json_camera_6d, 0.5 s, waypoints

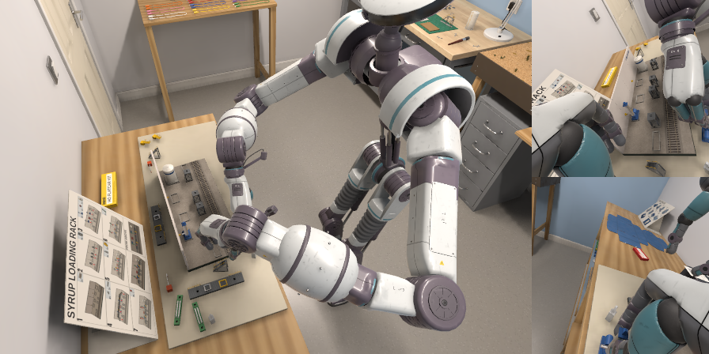R -58 149 1197, 12 70 70, 1 71 -71, 0, tips 21 43 153, 24 71 155, 9 54 81. L -122 200 1009, 1 68 74, 80 44 -41, 51, tips 22 -22 153, 30 -93 155, 6 -93 155. Base. Camera 1958, -1 -68 -74
{"right": {"position": [-0.058, 0.149, 1.197], "rotation": [0.992, -0.094, -0.081, 0.010, 0.708, -0.706], "gripper": 0.000, "thumb": [0.021, 0.043, 0.153], "index": [0.024, 0.071, 0.155], "middle": [0.009, 0.054, 0.081]}, "left": {"position": [-0.122, 0.200, 1.009], "rotation": [0.604, -0.591, 0.535, 0.797, 0.441, -0.412], "gripper": 0.051, "thumb": [0.022, -0.022, 0.153], "index": [0.030, -0.093, 0.155], "middle": [0.006, -0.093, 0.155]}, "base": [0.000, 0.000, 0.000]}

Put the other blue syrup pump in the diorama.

{"right": {"position": [-0.085, 0.114, 1.182], "rotation": [0.955, 0.094, -0.283, -0.267, 0.691, -0.672], "gripper": 0.000, "thumb": [0.022, 0.050, 0.151], "index": [0.025, 0.064, 0.153], "middle": [0.009, 0.055, 0.079]}, "left": {"position": [-0.122, 0.200, 1.009], "rotation": [0.604, -0.591, 0.535, 0.797, 0.441, -0.412], "gripper": 0.051, "thumb": [0.022, -0.022, 0.153], "index": [0.030, -0.093, 0.155], "middle": [0.006, -0.094, 0.155]}, "base": [0.000, 0.000, 0.000]}
